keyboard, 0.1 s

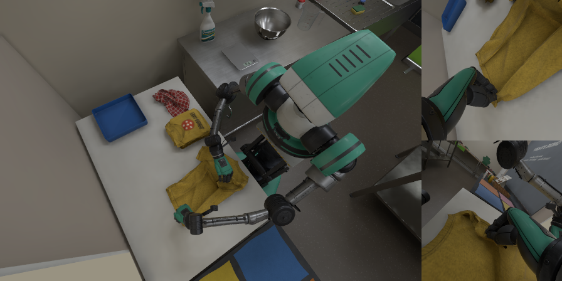R 142 1040 286, 17 93 -33, 39 -37 -84, 0, tips 14 45 124, 22 50 126, 2 50 126, -12 47 122, -28 49 110. L -59 1053 91, 1 96 -27, 57 -23 -79, 0, tips 12 -39 125, 19 -52 126, 4 -47 125, -13 -47 122, -28 -49 109. Base. Camera 1916, 5 90 43, 100 -5 0

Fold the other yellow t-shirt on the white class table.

R> a1 w1 L> f1
